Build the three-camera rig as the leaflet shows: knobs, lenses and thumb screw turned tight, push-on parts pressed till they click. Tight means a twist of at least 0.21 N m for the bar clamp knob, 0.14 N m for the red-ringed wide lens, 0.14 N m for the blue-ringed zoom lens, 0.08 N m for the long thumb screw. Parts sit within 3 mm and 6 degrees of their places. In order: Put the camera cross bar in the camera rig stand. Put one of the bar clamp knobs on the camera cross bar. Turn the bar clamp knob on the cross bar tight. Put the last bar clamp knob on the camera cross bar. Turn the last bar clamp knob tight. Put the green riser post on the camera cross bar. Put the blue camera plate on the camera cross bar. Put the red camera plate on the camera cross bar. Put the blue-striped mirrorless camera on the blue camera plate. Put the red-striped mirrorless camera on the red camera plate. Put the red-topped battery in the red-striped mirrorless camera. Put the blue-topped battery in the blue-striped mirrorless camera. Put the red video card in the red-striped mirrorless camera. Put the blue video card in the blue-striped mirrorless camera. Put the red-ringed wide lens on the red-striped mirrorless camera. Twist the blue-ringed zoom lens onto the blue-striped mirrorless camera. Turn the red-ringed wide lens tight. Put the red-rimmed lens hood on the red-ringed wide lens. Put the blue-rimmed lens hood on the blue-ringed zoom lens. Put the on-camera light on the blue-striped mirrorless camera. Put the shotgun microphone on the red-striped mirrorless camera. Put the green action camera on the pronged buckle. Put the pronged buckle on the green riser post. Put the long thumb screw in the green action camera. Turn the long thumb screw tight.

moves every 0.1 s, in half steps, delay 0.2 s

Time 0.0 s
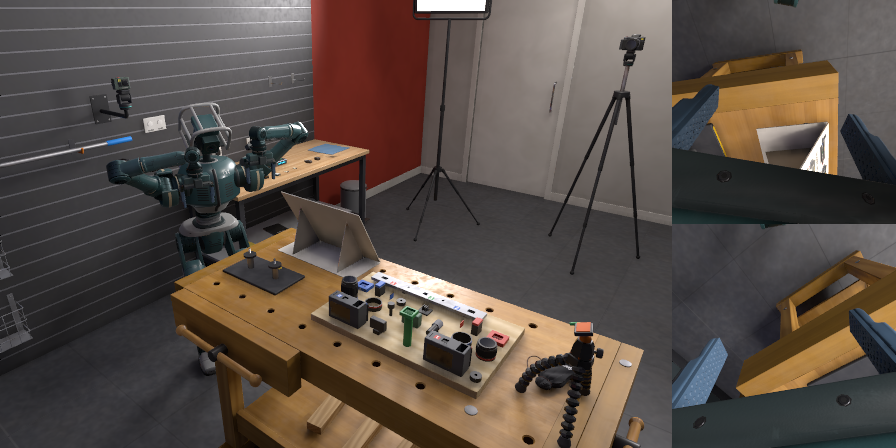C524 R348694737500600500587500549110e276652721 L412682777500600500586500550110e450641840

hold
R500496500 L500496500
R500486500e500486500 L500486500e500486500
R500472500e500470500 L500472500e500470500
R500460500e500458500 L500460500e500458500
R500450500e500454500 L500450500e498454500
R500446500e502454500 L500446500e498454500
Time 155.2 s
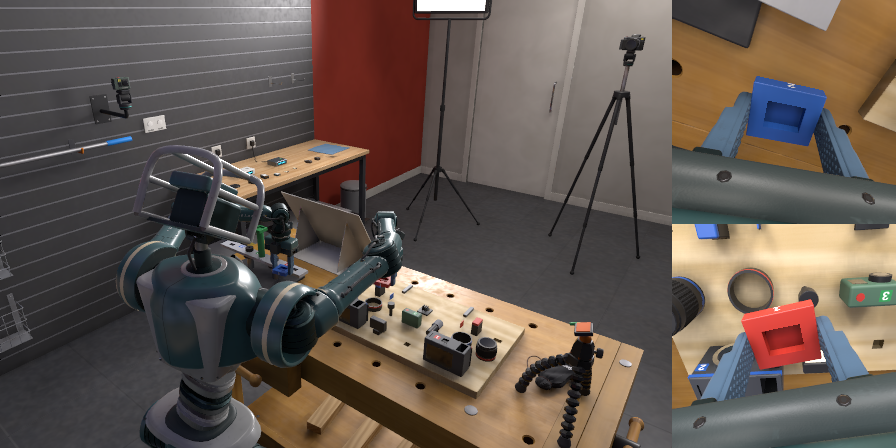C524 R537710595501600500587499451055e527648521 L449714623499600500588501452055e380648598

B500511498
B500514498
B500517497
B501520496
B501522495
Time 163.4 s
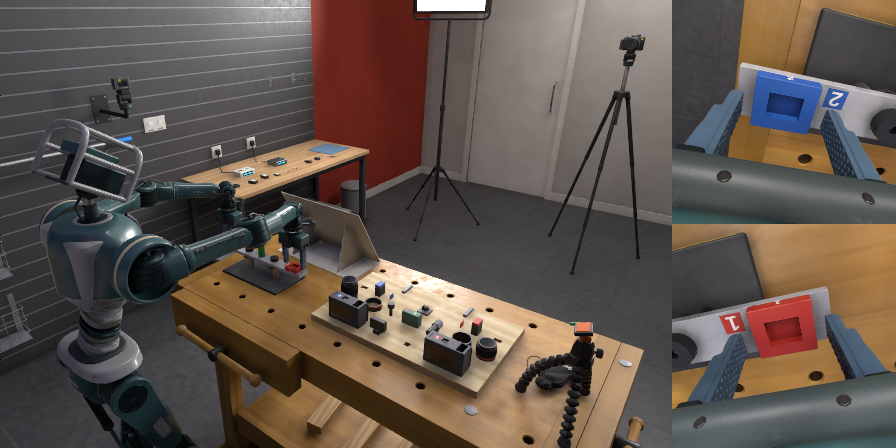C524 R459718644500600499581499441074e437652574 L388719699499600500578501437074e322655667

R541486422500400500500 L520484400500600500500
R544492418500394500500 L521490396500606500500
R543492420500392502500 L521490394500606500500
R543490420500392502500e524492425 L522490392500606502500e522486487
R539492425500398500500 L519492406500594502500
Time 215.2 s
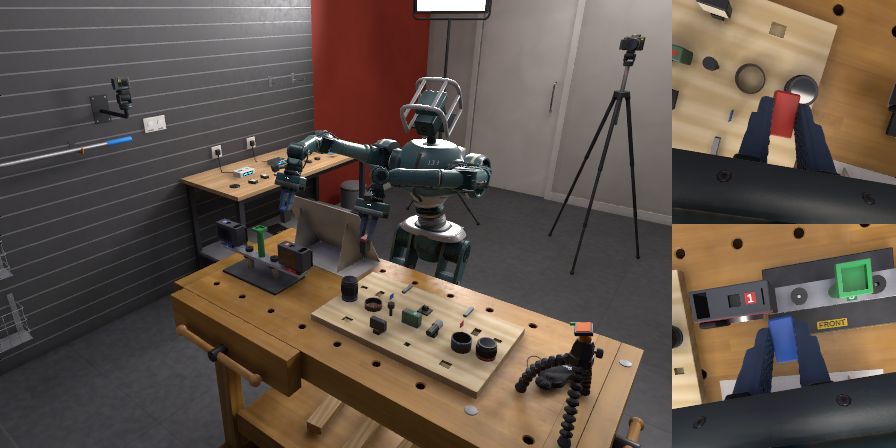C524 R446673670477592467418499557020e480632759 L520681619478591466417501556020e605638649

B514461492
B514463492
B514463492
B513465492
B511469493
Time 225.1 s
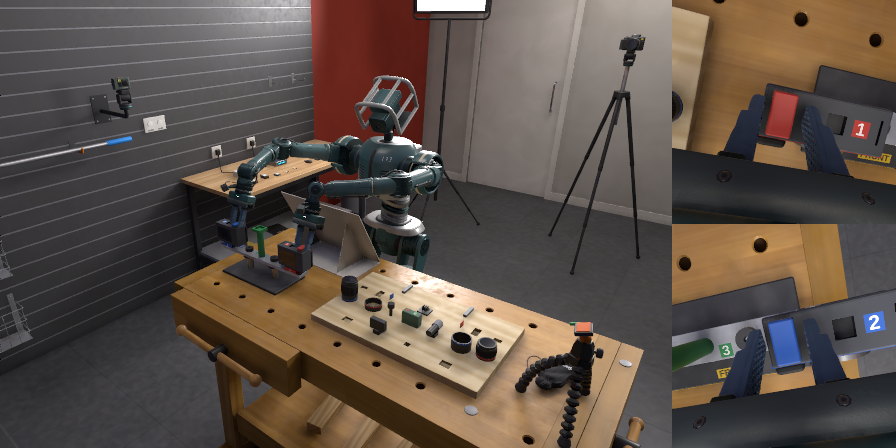C524 R396700692477593471421500562035e436644778 L467700637476592468421500561035e554648662

R511470508500500500485 L509472506500500500485
R525454508498502500500 L521460506498504500500
R542450501498504502500e504464515 L533462497498508500500
R566466478497506504500e511462498 L549488474500514502500
R586488459497510504500 L561520447500520502500
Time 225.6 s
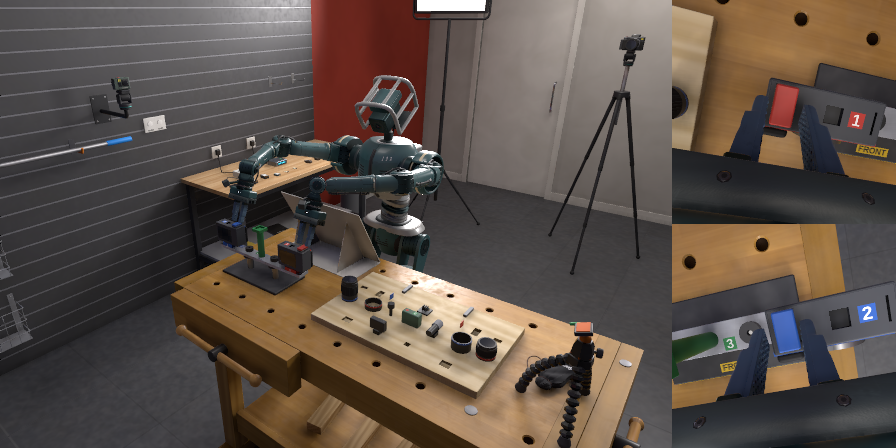C524 R399694693477593470421500562024e436641780 L469695638476591468421501562025e557645661

R596502447497512504500 L572540429499522504500
R598502443495512505500 L575546423499520506500
R600504443495512505500 L576546421497518506500
R600504445495512505500 L574546421497516508500
R598504445495512505500 L574546421495512507500
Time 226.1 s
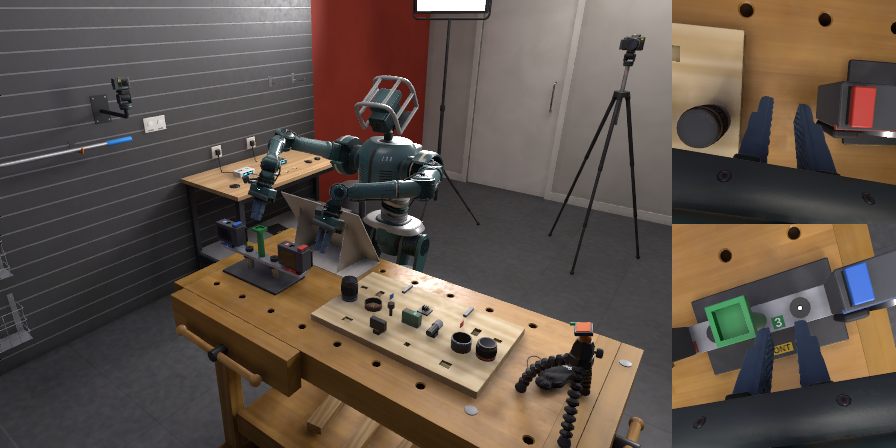C524 R420690684470591470427499568020e440634775 L485699625468590471432499574020e576648653

R600502445495512505500 L574546421493510507500e574524494
R598502445495512503500 L564540431493508507500
R598502447495512503500 L554532442493504507500
R598504445495512505500e566492430 L534520463
R594504448495512505500 L515508482496502501500
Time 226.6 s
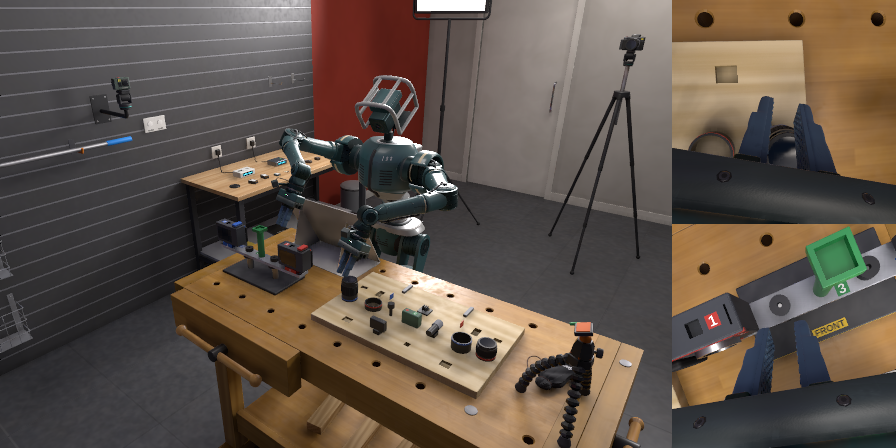C524 R446690670463588469435499576020e450631759 L504710606460587471441500581020e595656650

R576502458495508503500
R553502472498506502500
R527500484
L500500500
R500502500
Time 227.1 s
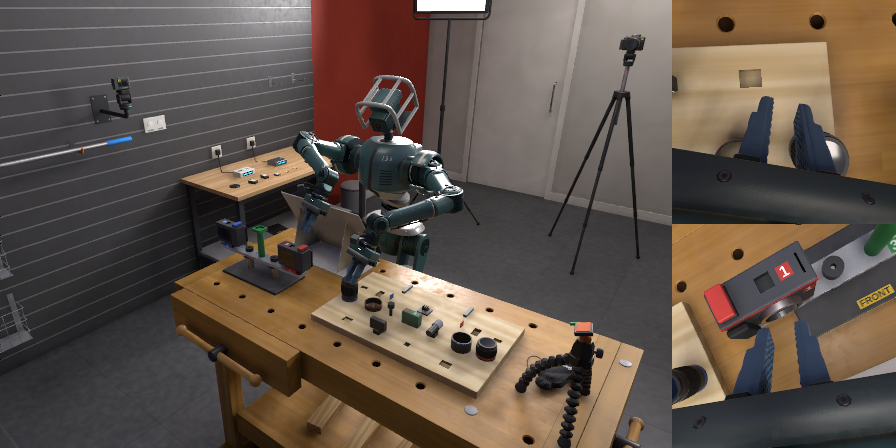C524 R467691658457585470442500582020e466630744 L509713601458585469442501582020e599658650

hold
hold
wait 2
L502500500
hold
hold
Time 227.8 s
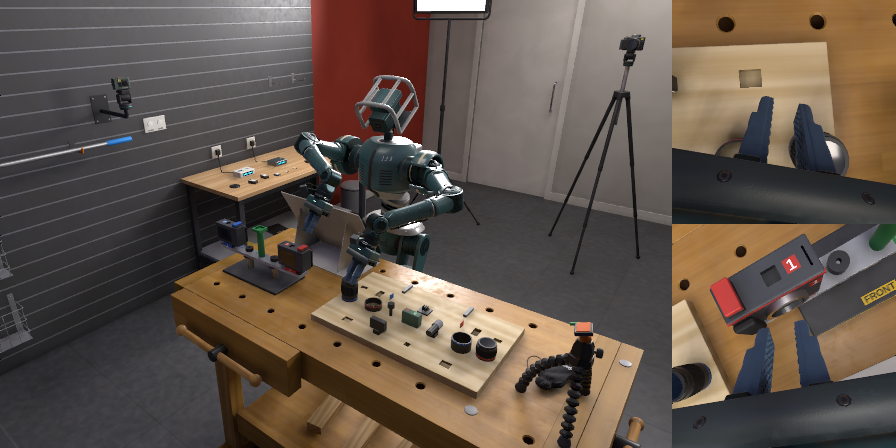C524 R468691657457585470442500582020e467631743 L509713601458585469442501582020e599658650

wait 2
B499503503
B498509507
B496515513
R504498499500500502500 B494520518
B493525523
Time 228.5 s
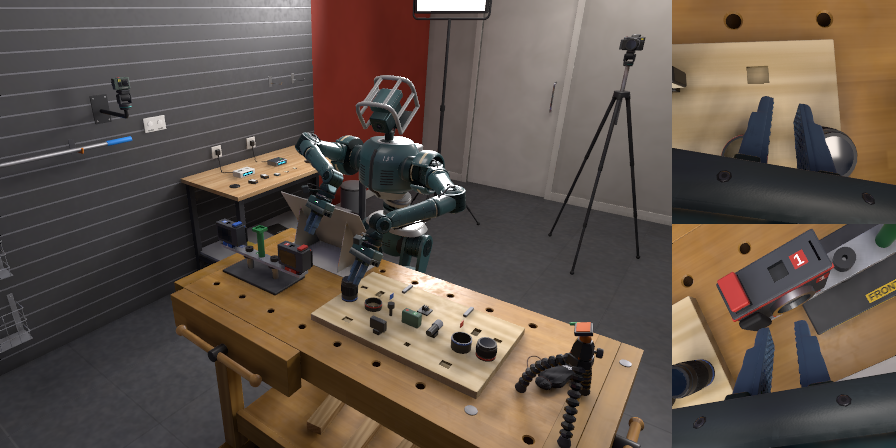C524 R472691655458585469441500581020e468631742 L513713600458585468441501581020e602658650

B492530527
R502500498 B491533529
B490535532
B489536533
B489536533
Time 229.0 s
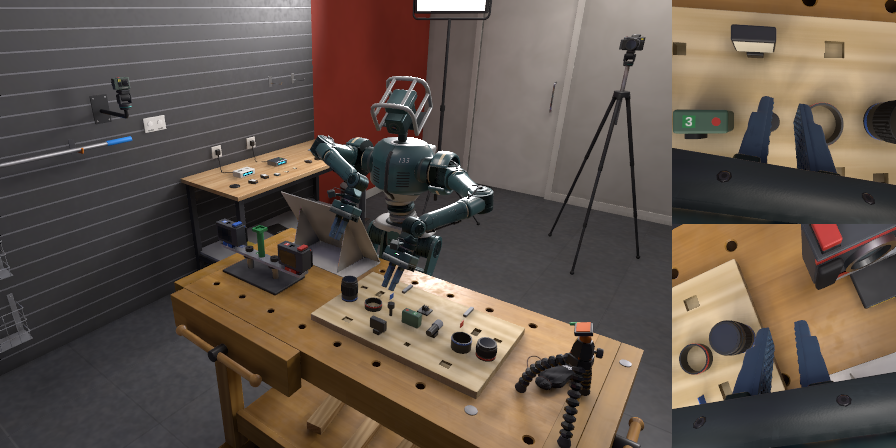C524 R497691641460585465434500575020e484630728 L544713590461585465434501575020e625658648

B490535532
B491534531
B491532528
B492528524
B494522520
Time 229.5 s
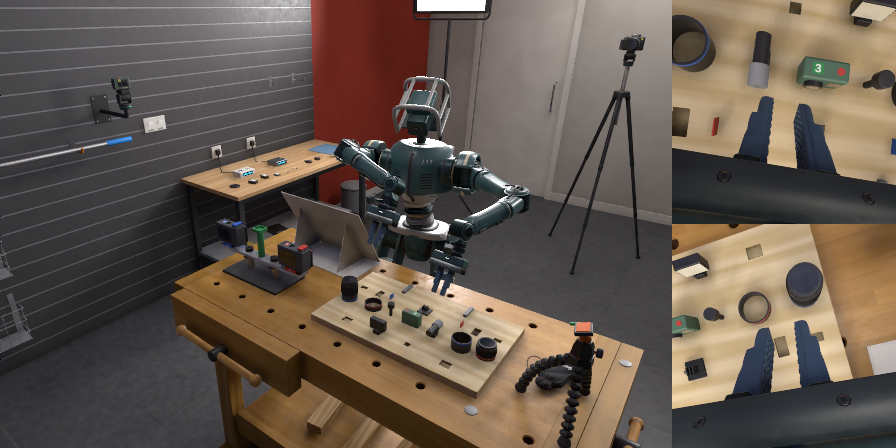C524 R531691628464585461426500567020e508630712 L583713581465585460426501567020e657658649

B495517516
B497511510
B499505505
hold
hold
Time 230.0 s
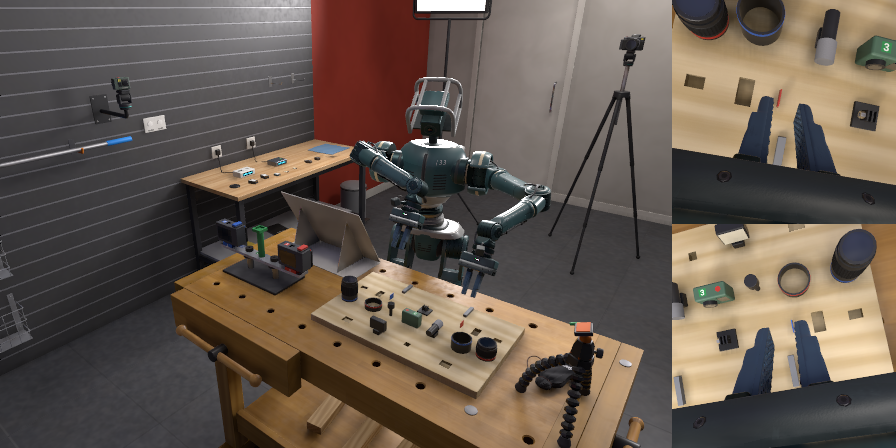C524 R549691622466585459422500563020e523630704 L604713579468585458422501562020e676658651

hold
hold
R500518500 L500518500
R498542500 L498542498
R498576498 L497574495
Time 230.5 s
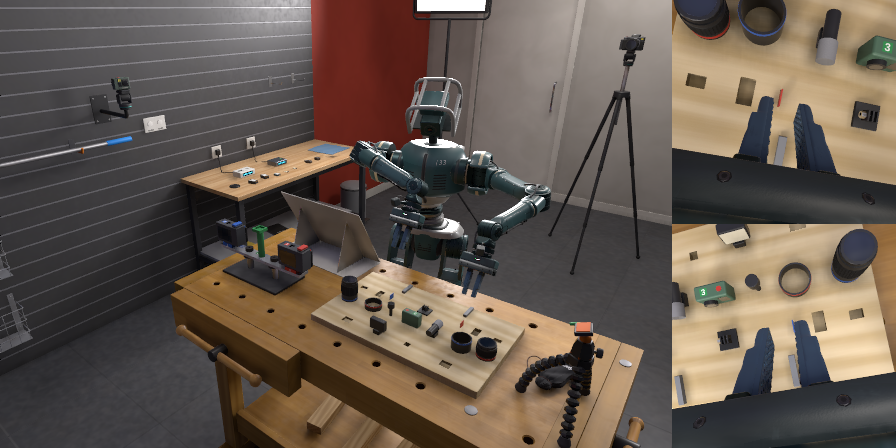C524 R549691622467585459422500563020e523630704 L604713579468585458422501562020e676658651

R501598496 L495590493
R499612496 L491590490
R498612498 L488572486
R498604500 L490542488
R500590500 L495518493
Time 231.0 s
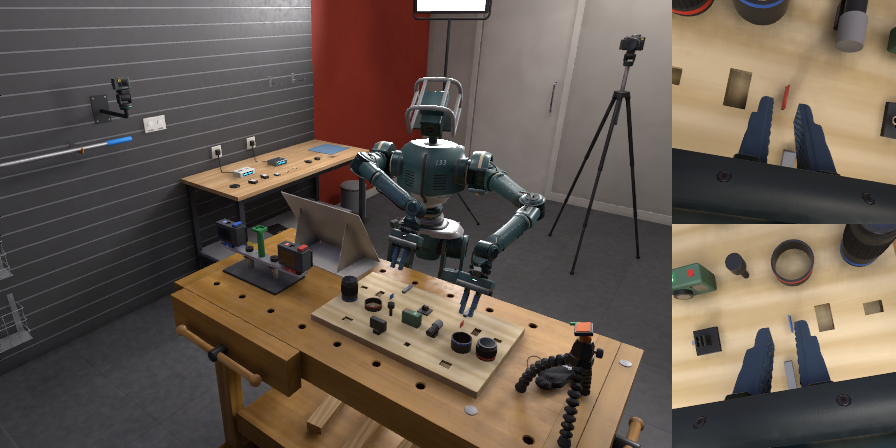C524 R548717621467585459422500563020e524644699 L602734577468585459422501563020e671667650

R500562500
R500534500
R500514500
hold
hold
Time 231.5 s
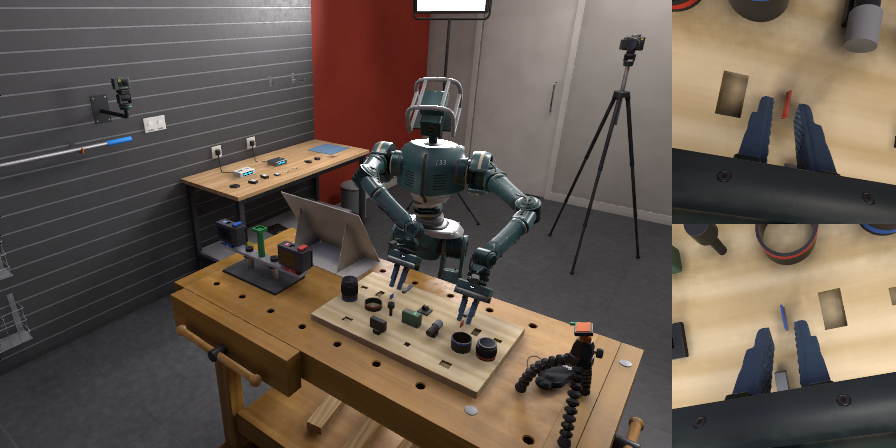C524 R548731621467585459422500562020e526652698 L601736576468585459422501563020e669669650

L500500500500500500480
hold
hold
hold
hold
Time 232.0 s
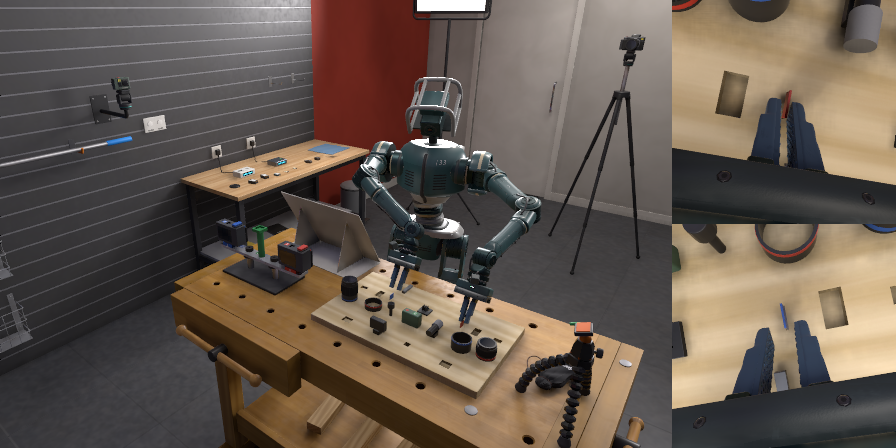C524 R548731621467585459422500562020e526653698 L601736576468585458422501563003e669669650

hold
hold
hold
R498500500
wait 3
R495512493500502500500
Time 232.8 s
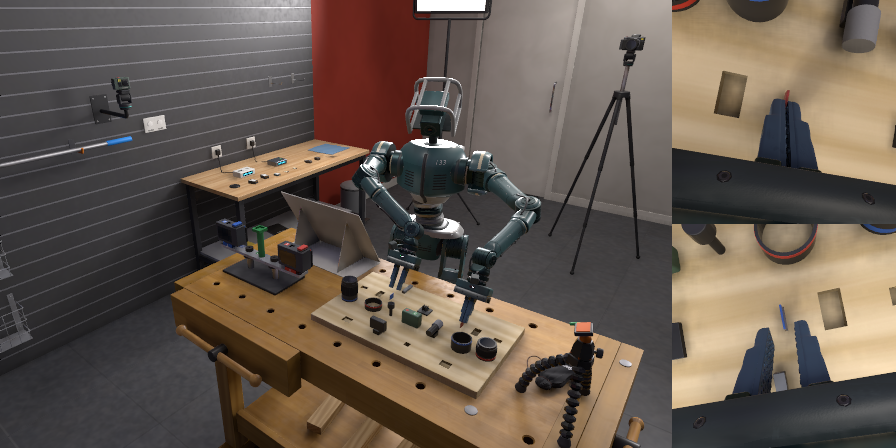C524 R548731621467585459422500562020e526652698 L601736576468585459422501563001e669669650

R490524488
R490526488
R493518491
R499510496
hold
hold
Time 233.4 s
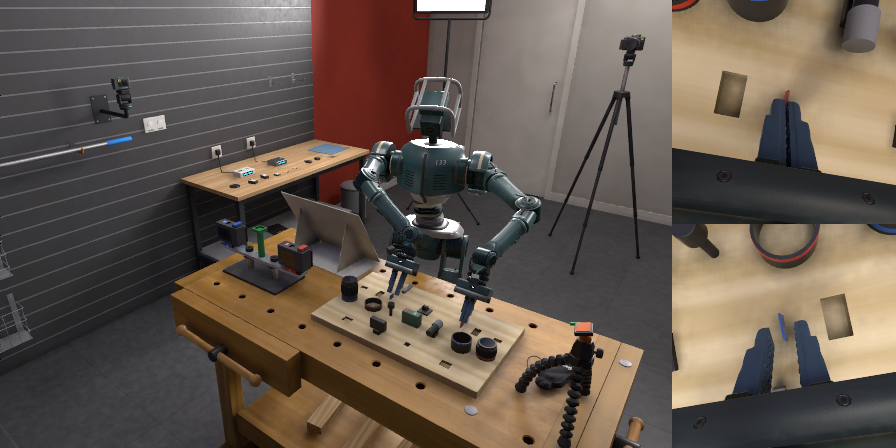C524 R546736619466585459422500563020e527656697 L601736576468585459422501563001e669669650

R500500500500500500480
hold
hold
hold
hold
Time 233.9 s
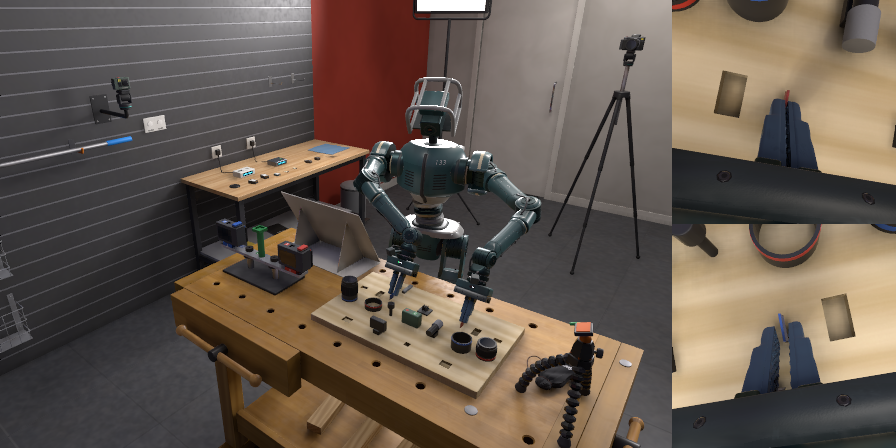C524 R546736619466585459422500563006e527657697 L601736576468585459422501563001e669669650

hold
R500486500
R500470500
R500446498
R500432500e495450505
R500422500e495446507
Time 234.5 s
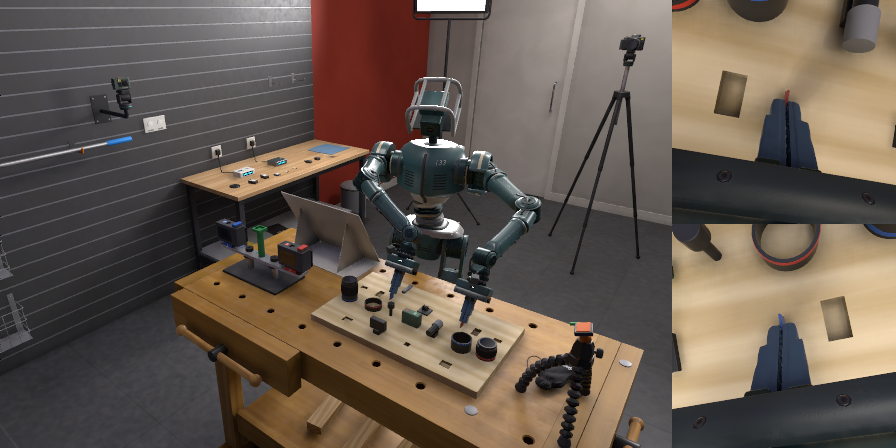C524 R546733619466585459422500563001e526655697 L601736576468585459422501563001e669669650

R500420500
R502418500
R500420500 L502498498
R500420500 L502488498
R500418498 L502472500
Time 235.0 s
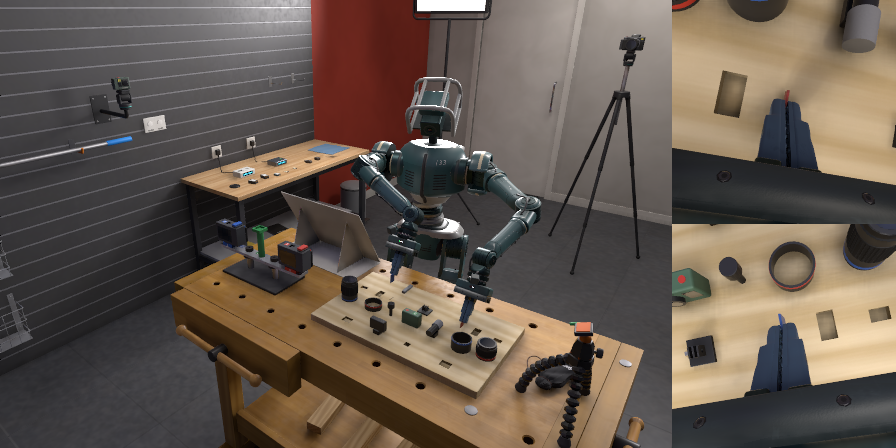C524 R546713619466585459422500563001e524643700 L601736576468585459422501563001e669669650

R500418500 L498448500
R500418500 L491430505500498500500
R500420500 L467426517500496500500
R493426503 L444434531500492500500e481460493
R468442509500496500500 L424442542500490500500
